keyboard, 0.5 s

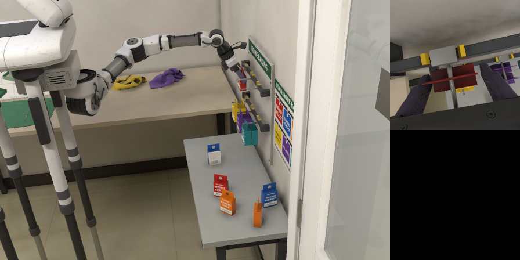R 166 738 1813, 49 87 6, 12 0 -99, 74. Base. Camera 1093, -3 48 87, 100 7 0

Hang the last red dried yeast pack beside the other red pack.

> a48 f14 s43 q5 j1
